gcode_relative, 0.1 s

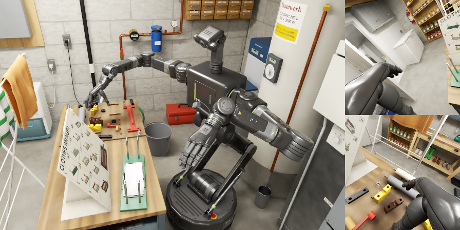R 499 -447 124, 8 32 -94, 97 -24 1, 96, tips 15 -12 123, 24 106 124, 6 106 125, -10 40 66, -22 40 59. L 496 331 273, 34 7 -94, -92 -18 -34, 96, tips 15 12 123, 21 -106 124, 4 -106 125, -13 -107 122, -28 -104 102. Base. Camera 982 790 881, -55 -64 -54, -77 63 3

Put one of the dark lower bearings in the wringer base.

T1 G91 G1 X-3.9 Y-23.6 Z-3.4 A0.8 B-0.1 C0.8 S96.0
